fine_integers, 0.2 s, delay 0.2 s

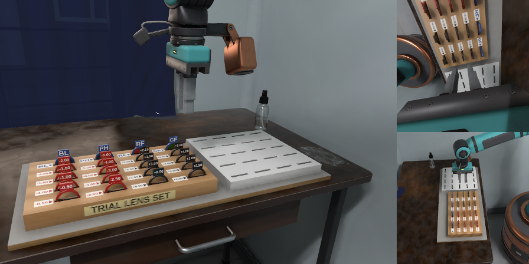R 629 94 167, 0 0 -100, 100 1 0, 22. Camera 68 317 338, 85 -39 -35, -40 -92 4
62904,9392,16724,22081,22341,-5,2213

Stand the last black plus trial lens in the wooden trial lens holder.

62930,9348,19196,22096,22364,-18,2213
